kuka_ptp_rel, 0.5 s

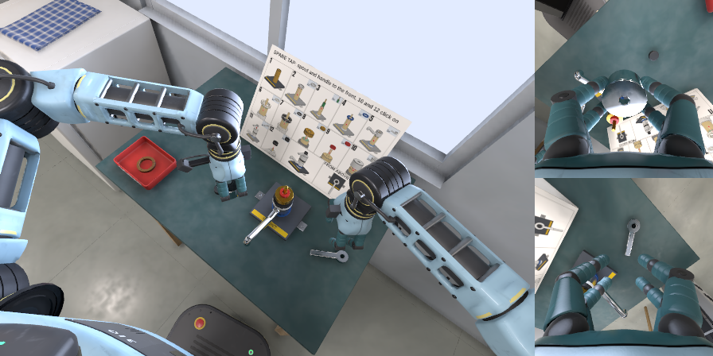R joints 105 47 -105 106 -81 83 29, 462 -179 162, 0 0 -100, -88 -47 0, 36, tips 18 -26 131, 19 26 132, -19 25 131, -19 -26 131. L joints 107 33 -100 105 -77 86 113, 438 87 193, -1 0 -100, 73 69 0, 40, tips 19 28 131, 19 -28 131, -19 -26 131, -19 27 131. Torso joints 718. Base. Camera 193 -96 757, 46 17 -87, 43 -90 5

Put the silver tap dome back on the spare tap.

R: PTP_REL {A1 -8.65, A2 1.00, A3 -4.73, A4 -1.24, A5 -8.51, A6 -9.07, A7 5.02}
R: GRIP(36.3)
L: PTP_REL {A1 -5.56, A2 -22.17, A3 -0.38, A4 -29.14, A5 -0.92, A6 -0.57, A7 -6.73}
L: GRIP(25.3)
